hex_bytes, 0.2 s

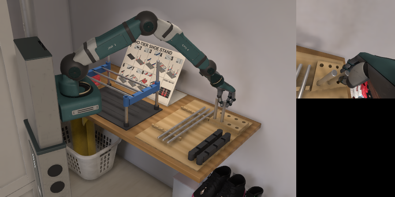R 388 798 1411, 0 100 0, 98 0 21, 7, tips 16 35 124, 24 58 125, 6 57 125. Base. Camera 929, 1 48 88, 100 -2 0

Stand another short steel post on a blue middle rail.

8018017B2800800800FFF800800800800800800800800800800800800
